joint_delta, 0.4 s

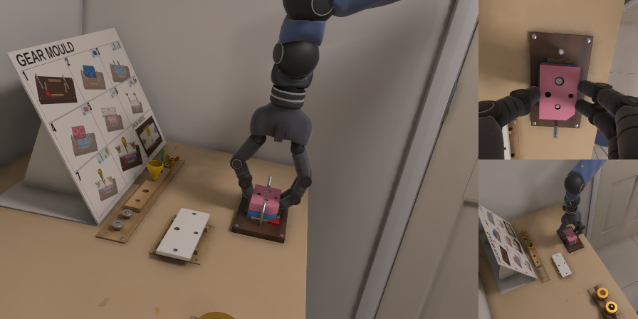R joints 104 48 -123 103 -66 4 -60, 748 -352 872, 1 0 -100, -92 -40 -1, 49, tips 0 -36 176, 15 35 178, -15 35 178. Torso joints 718. Base. Camera 438 355 1243, 44 -81 -38, -84 -52 16

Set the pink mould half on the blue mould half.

R501500500500499501500505t500497500i500503500m500503500
